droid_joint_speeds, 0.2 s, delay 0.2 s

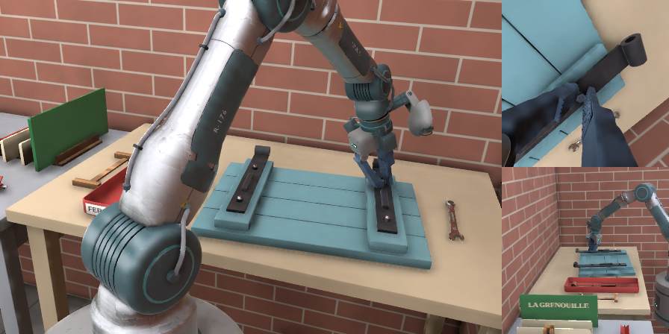R joints 27 29 96 -13 37 122, 584 -324 57, 23 -27 -94, 60 -72 35, 12. Torso joints 29. Base. Camera -460 -280 518, 88 23 -41, 27 -96 4

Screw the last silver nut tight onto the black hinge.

[0.01, -0.03, -0.06, 0.05, 0.08, -0.03, 0.82, 0.000, 0.000, 0.000, 0.00]
